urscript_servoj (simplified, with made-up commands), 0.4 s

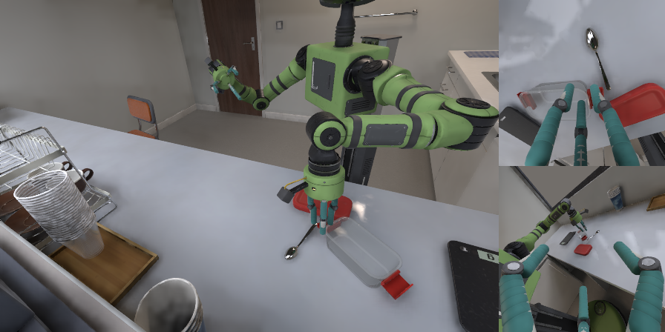R joints 41 25 -6 101 -70 88 -39, 467 -76 275, -4 99 -14, 100 3 -4, 102. L joints 60 85 -55 103 -99 97 48, 399 487 89, 1 13 -99, 52 -85 -11, 30. Torso joints 728. Camera 634 809 526, -18 -80 -57, -95 28 -9
right: servoj([0.7196, 0.4337, -0.1008, 1.7557, -1.2216, 1.5344, -0.6773])
right: rq_move(0)
left: servoj([1.0403, 1.4780, -0.9668, 1.7955, -1.7323, 1.6849, 0.8369])
left: rq_move(180)
set_torso([0.728])

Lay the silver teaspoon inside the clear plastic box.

right: servoj([0.7194, 0.4336, -0.1007, 1.7566, -1.2210, 1.5344, -0.6769])
left: servoj([0.9893, 1.3376, -0.9919, 1.6926, -1.7451, 1.6387, 0.7810])
